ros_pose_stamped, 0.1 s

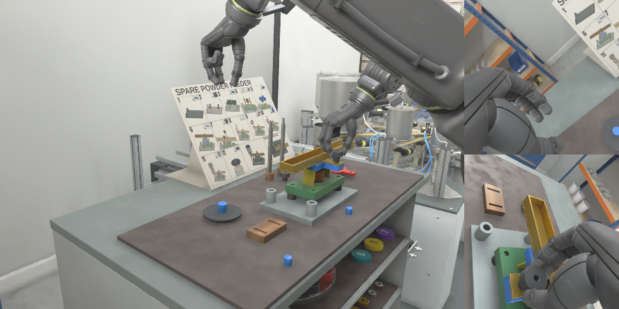R 427 -125 143, 2 3 -100, 65 76 4, 18, tips 12 24 104, 20 56 105, 5 53 104, -8 34 50, -18 33 45. L 534 138 320, 0 0 -100, -100 0 0, 25, tips 13 -21 105, 20 -58 105, 5 -58 105, -8 -34 56, -18 -33 50. Base. Camera 29 688 397, 64 -71 -29, -75 -67 0
right_pose: {position: {x: 0.4266, y: -0.1252, z: 0.1429}, orientation: {x: 0.348, y: 0.937, z: 0.017, w: 0.005}}
right_gripper: {position: 0.0181}
right_thumb: {thumb_x: 0.0118, thumb_y: 0.0238, thumb_z: 0.1040}
right_index: {index_x: 0.0205, index_y: 0.0555, index_z: 0.1051}
right_middle: {middle_x: 0.0049, middle_y: 0.0534, middle_z: 0.1042}
right_ring: {ring_x: -0.0082, ring_y: 0.0341, ring_z: 0.0500}
right_little: {little_x: -0.0177, little_y: 0.0330, little_z: 0.0449}
left_pose: {position: {x: 0.5338, y: 0.1383, z: 0.3204}, orientation: {x: 0.707, y: -0.707, z: -0.002, w: 0.002}}
left_gripper: {position: 0.0247}
left_thumb: {thumb_x: 0.0129, thumb_y: -0.0206, thumb_z: 0.1046}
left_index: {index_x: 0.0197, index_y: -0.0579, index_z: 0.1049}
left_middle: {middle_x: 0.0054, middle_y: -0.0580, middle_z: 0.1053}
left_ring: {ring_x: -0.0080, ring_y: -0.0340, ring_z: 0.0559}
left_little: {little_x: -0.0177, little_y: -0.0331, little_z: 0.0504}
base: {forward: 0.0000, left: 0.0000, turn_left: 0.000}

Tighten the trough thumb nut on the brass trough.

right_pose: {position: {x: 0.4272, y: -0.1241, z: 0.1443}, orientation: {x: 0.579, y: 0.815, z: 0.022, w: 0.015}}
right_gripper: {position: 0.0035}
right_thumb: {thumb_x: 0.0168, thumb_y: 0.0508, thumb_z: 0.0930}
right_index: {index_x: 0.0180, index_y: 0.0404, index_z: 0.1000}
right_middle: {middle_x: 0.0050, middle_y: 0.0421, middle_z: 0.0994}
right_ring: {ring_x: -0.0082, ring_y: 0.0351, ring_z: 0.0480}
right_little: {little_x: -0.0176, little_y: 0.0337, little_z: 0.0439}
left_pose: {position: {x: 0.5337, y: 0.1376, z: 0.3206}, orientation: {x: 0.707, y: -0.707, z: -0.001, w: 0.001}}
left_gripper: {position: 0.0251}
left_thumb: {thumb_x: 0.0131, thumb_y: -0.0197, thumb_z: 0.1045}
left_index: {index_x: 0.0202, index_y: -0.0576, index_z: 0.1054}
left_middle: {middle_x: 0.0054, middle_y: -0.0577, middle_z: 0.1053}
left_ring: {ring_x: -0.0080, ring_y: -0.0340, ring_z: 0.0560}
left_little: {little_x: -0.0176, little_y: -0.0331, little_z: 0.0505}
base: {forward: 0.0000, left: -0.0001, turn_left: 0.000}
